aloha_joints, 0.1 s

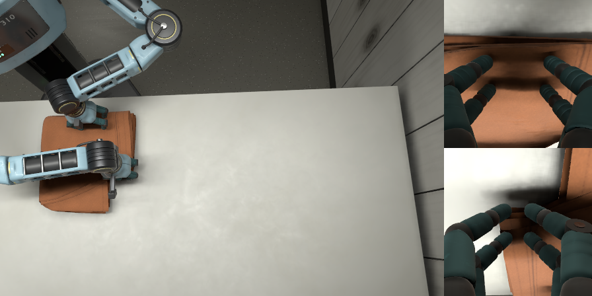R joints 78 6 -88 69 -102 87 8, 500 23 56, 0 -1 -100, -56 -83 1, 13, tips 18 -14 131, 19 15 131, -19 14 131, -19 -15 131. L joints 75 26 -93 123 -106 90 153, 314 29 58, 0 1 -100, 56 83 1, 52, tips 19 34 131, 19 -34 131, -19 -34 131, -19 34 131. Torso joints 648. Base. Camera 820 158 1188, -18 12 -98, 59 81 0
[1.316, 0.462, -1.620, 2.145, -1.857, 1.566, 2.668, 0.47, 0.019, 0.034, 0.131, 0.019, -0.034, 0.131, -0.019, -0.034, 0.131, -0.019, 0.034, 0.131, 1.361, 0.098, -1.533, 1.210, -1.774, 1.521, 0.139, 0.11, 0.018, -0.014, 0.131, 0.019, 0.015, 0.131, -0.019, 0.014, 0.131, -0.019, -0.015, 0.131, 0.648, 0.000, 0.000, 0.000]

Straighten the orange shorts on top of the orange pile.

[1.312, 0.462, -1.624, 2.144, -1.863, 1.563, 2.668, 0.47, 0.019, 0.035, 0.131, 0.019, -0.034, 0.131, -0.019, -0.035, 0.131, -0.019, 0.034, 0.131, 1.356, 0.097, -1.536, 1.204, -1.777, 1.515, 0.135, 0.11, 0.018, -0.014, 0.131, 0.019, 0.015, 0.131, -0.019, 0.015, 0.132, -0.019, -0.015, 0.131, 0.648, 0.000, 0.000, 0.000]
